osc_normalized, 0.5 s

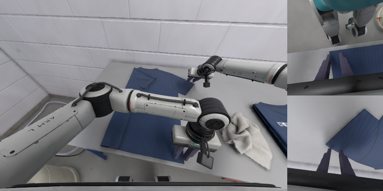R 704 -351 840, 56 -10 -82, 18 98 0, 28. L 227 -153 832, -17 4 -98, 18 98 1, 29. Base. Head 0 48. Camera 149 0 1289, 67 0 -74, 0 -100 0

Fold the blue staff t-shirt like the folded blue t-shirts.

[0.072, -0.024, -0.079, 0.000, 0.000, 0.000, 0.57, -0.007, 0.018, -0.072, 0.000, 0.000, 0.000, 0.55, 0.000, 0.000, 0.000, 0.000, 0.000]
